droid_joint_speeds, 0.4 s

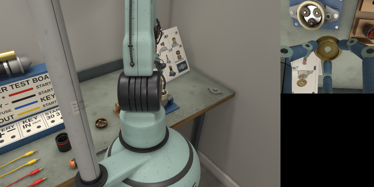R joints 41 19 128 8 29 -112, 277 -250 169, 0 0 -100, 44 90 0, 44, tips 0 -28 146, 27 16 146, -26 16 147. Torso joints 305. Base. Camera -446 292 744, 67 -45 -59, -56 -83 -1

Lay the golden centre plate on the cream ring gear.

[0.35, 0.07, 0.07, 0.09, -0.11, -0.13, 0.79, 0.000, 0.000, 0.000, 0.000, 0.000, 0.000, 0.000, 0.000, 0.000, 0.000, 0.000, 0.000, 0.000]
